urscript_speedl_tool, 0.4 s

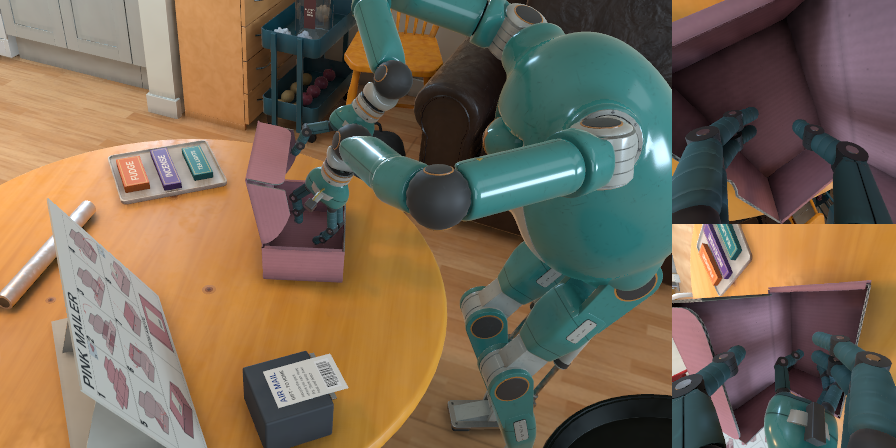R -5 806 1266, -58 81 1, 81 58 -1, 73, tips 0 -52 144, 12 39 147, -12 39 147. L -22 903 1196, -34 92 19, -79 -39 46, 39, tips 0 18 146, 12 -36 149, -12 -40 150. Base. Camera 970, 2 60 80, 100 -4 0

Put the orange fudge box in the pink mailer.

speedl(in_tool([0.242, 0.047, -0.022, -0.82, 0.02, 0.14]), a=5) # right
rq_move(120) # right
set_thumb([0.000, 0.032, 0.006]) # right
set_index([0.000, 0.000, 0.000]) # right
set_middle([0.000, 0.000, 0.000]) # right
speedl(in_tool([0.139, -0.088, -0.186, 0.33, 0.14, -0.47]), a=5) # left
rq_move(216) # left
set_thumb([0.000, 0.000, 0.000]) # left
set_index([0.000, 0.043, -0.006]) # left
set_middle([0.000, 0.061, -0.008]) # left
set_base([0.000, 0.000, 0.000])
